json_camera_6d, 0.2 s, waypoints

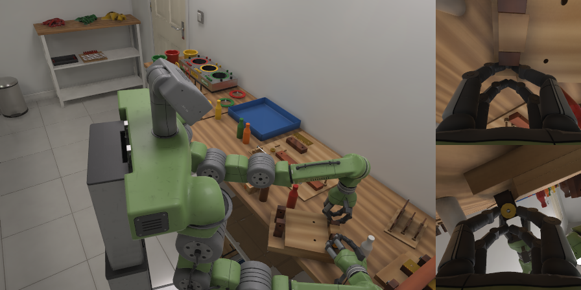R 420 334 1061, 6 -31 95, -90 -43 -8, 23, tips 18 -19 146, 18 20 146, -18 7 144, -18 -7 143. L 437 273 1164, -5 80 59, -98 -15 12, 6, tips 18 11 144, 18 -11 145, -18 -4 146, -18 5 145. Base. Camera 961, 4 -80 -59
{"right": {"position": [0.420, 0.334, 1.061], "rotation": [-0.433, 0.849, 0.301, -0.899, -0.430, -0.082], "gripper": 0.023, "thumb": [0.018, -0.019, 0.146], "index": [0.018, 0.020, 0.146], "middle": [-0.018, 0.007, 0.144], "ring": [-0.018, -0.007, 0.143]}, "left": {"position": [0.437, 0.273, 1.164], "rotation": [-0.188, 0.575, -0.796, -0.981, -0.154, 0.120], "gripper": 0.006, "thumb": [0.018, 0.011, 0.144], "index": [0.018, -0.011, 0.145], "middle": [-0.018, -0.004, 0.146], "ring": [-0.018, 0.005, 0.145]}, "base": [0.000, 0.000, 0.000]}

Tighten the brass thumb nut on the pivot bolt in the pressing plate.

{"right": {"position": [0.412, 0.331, 1.061], "rotation": [-0.090, 0.953, 0.288, -0.979, -0.138, 0.150], "gripper": 0.012, "thumb": [0.018, -0.011, 0.143], "index": [0.018, 0.008, 0.142], "middle": [-0.018, 0.000, 0.141], "ring": [-0.018, 0.000, 0.141]}, "left": {"position": [0.437, 0.272, 1.164], "rotation": [-0.186, 0.576, -0.796, -0.981, -0.153, 0.119], "gripper": 0.000, "thumb": [0.018, -0.027, 0.116], "index": [0.018, 0.041, 0.094], "middle": [-0.018, 0.048, 0.088], "ring": [-0.018, -0.047, 0.090]}, "base": [0.000, 0.000, 0.000]}
